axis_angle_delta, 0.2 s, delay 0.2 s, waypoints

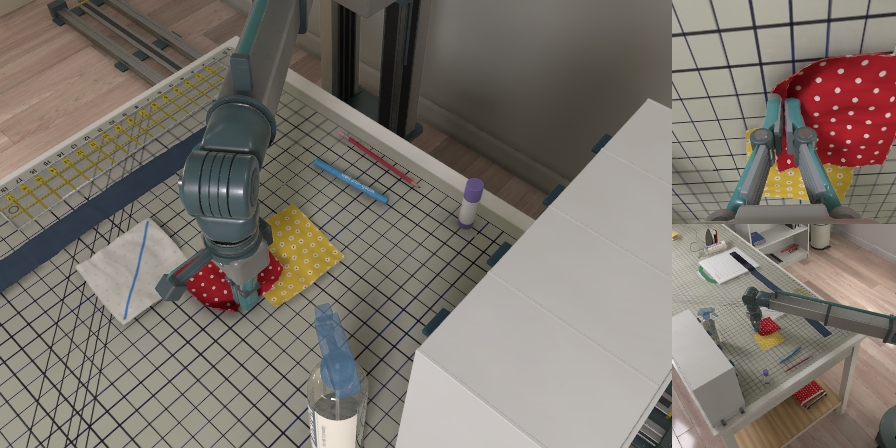R 801 598 915, 0 0 -100, -1 -100 0, 2. Camera 1036 1004 1664, -43 -43 -79, -70 71 0

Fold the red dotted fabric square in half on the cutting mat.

position: 0.1 0.1 -0.3; rotation: 0.40 0.26 0.88 0.5; gripper: 0.0
